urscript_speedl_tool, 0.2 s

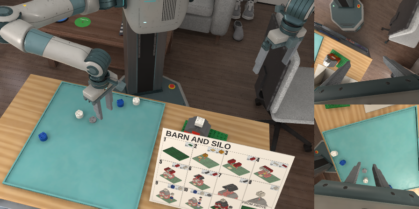R -149 923 677, 0 100 0, -58 0 -82, 46. L 483 776 817, 0 100 0, 92 0 40, 128. Base. Camera 1064, 5 79 61, 100 -6 0

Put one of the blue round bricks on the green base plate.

speedl(in_tool([-0.170, 0.175, 0.028, 0.02, 0.03, 0.17]), a=5) # right
rq_move(164) # right
speedl(in_tool([0.000, 0.000, 0.000, 0.00, 0.00, 0.00]), a=5) # left
rq_move(0) # left
set_base([0.000, 0.000, 0.00])
